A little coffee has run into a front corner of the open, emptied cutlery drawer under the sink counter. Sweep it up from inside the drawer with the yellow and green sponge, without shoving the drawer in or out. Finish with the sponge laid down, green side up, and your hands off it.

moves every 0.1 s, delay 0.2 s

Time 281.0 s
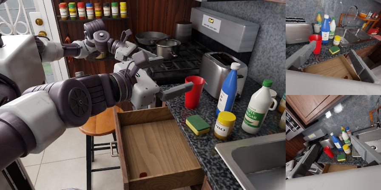C532 R520553365580507560557525422104e447539259 L509583445591532475472505404104e421588513

L528540473499485511500e560456454
L527540473499485512500e557451449
L526540475499484512500e549452440
L526538475499483511500e544458434
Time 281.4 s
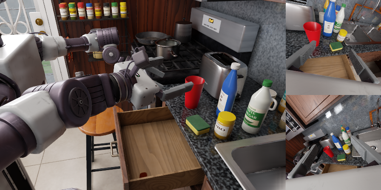C532 R520553364580507560557525422104e447538259 L520599434589545492491500400104e445573500

L525541476499484511500e537471433
L525540475499484511500e529477432
L524539475499484511500e524485429
L522536475498485510500e518491432
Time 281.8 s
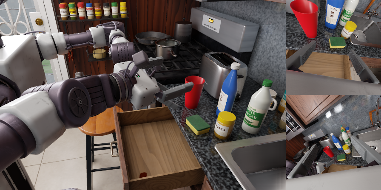C532 R520553364580507560557525422104e447538259 L531616424581558510513498401104e463558476

L520533477498487509500e512499439
L516525482498489508500
L511519487499492506500
L506511492499495504500
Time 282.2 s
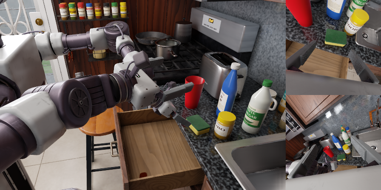C532 R520553364580507560557525422104e447538259 L541630414569568523532499405104e471553450

hold
L499500499
hold
hold
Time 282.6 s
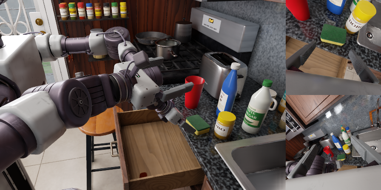C532 R520553364580507560557525422104e447538259 L544634411564572527538500408104e472557440

hold
hold
L498499501
hold
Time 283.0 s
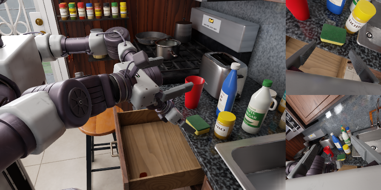C532 R520553364580507560557525422104e447538259 L544634411564572527538500408104e472557440

L498498502
hold
hold
hold
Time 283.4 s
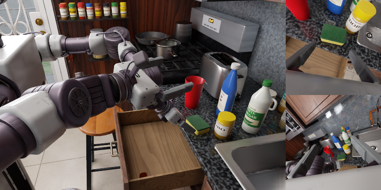C532 R520553364580507560557525422104e447538259 L543634412564572527538500408104e472557440

L502509503
L507517506
L511520509
L514515509500499499500
